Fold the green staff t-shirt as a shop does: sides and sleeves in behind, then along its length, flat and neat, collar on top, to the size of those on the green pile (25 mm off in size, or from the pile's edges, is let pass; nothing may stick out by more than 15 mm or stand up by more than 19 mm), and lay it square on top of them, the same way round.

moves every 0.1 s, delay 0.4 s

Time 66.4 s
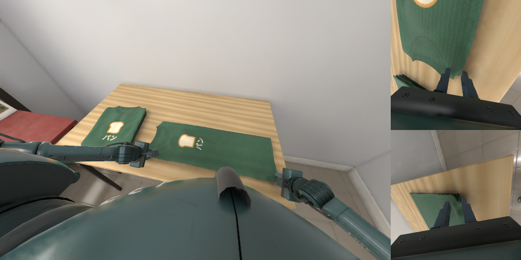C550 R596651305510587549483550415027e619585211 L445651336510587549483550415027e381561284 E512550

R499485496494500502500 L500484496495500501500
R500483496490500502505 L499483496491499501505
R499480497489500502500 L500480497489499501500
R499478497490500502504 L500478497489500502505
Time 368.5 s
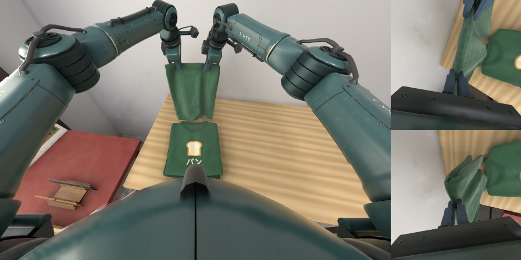C550 R514569405481587545500546411007e560533315 L487568402510588546500546411007e440528314 E500550

R500494505502500500500 L500493504502500500500
R500496505502500500500 L500496506502500500500
R500498506503500500500 L500498507503500500500
R500499509503500500500 L500500508503500500500
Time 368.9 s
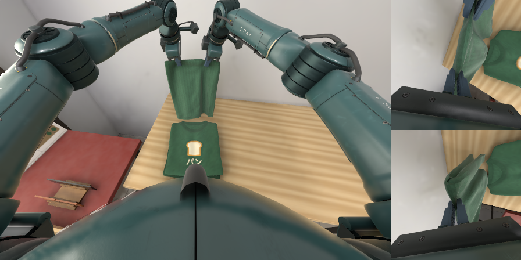C550 R514566406481586547500548412007e559532315 L487565403510587548500548412007e441526314 E500550

R499500510503500500500 L499500509503500500500
R499500510503500500500 L499501510503500500500
R500501509503500500500 L500501509503500500500
R501501506 L500501506
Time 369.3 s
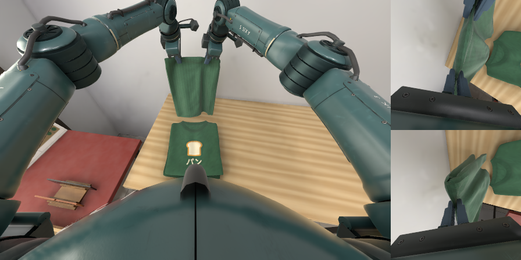C550 R514564409481585550500551414007e558531315 L487564406511585551500551414007e442526314 E500550

R501502503 L500501503
R500504502 L500504502
R499506501 L500506501
R500507501 L500507501
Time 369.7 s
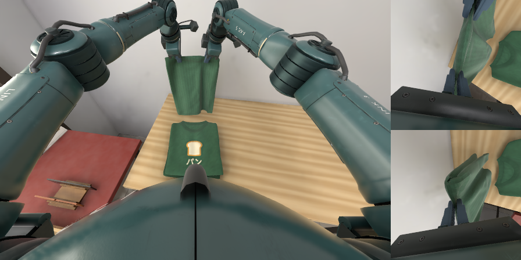C550 R514565413481583553500554416007e552531315 L487564410511584554500554416007e446527314 E500550

R501508500 L499507501
R501508500 L500508500
R500507500 L500507500
R500506501 L500506500
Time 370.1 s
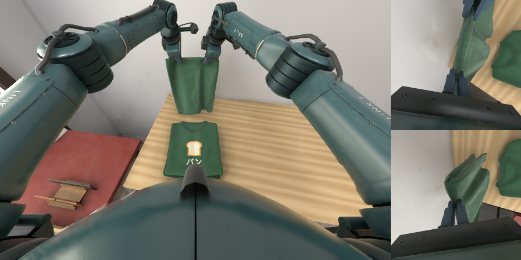C550 R514567413481583553500554416007e551531315 L487566411511583554500554416007e447528314 E500550

R500505500 L500505500
hold
hold
hold
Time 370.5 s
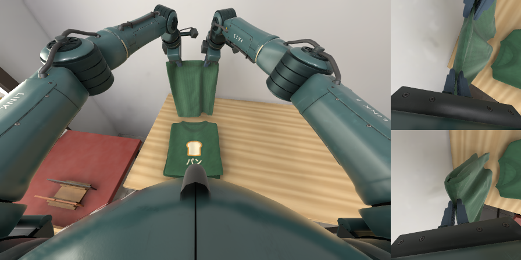C550 R514570413481583553500554416007e552533315 L487569411511583554500554416007e447530314 E500550

hold
hold
hold
hold
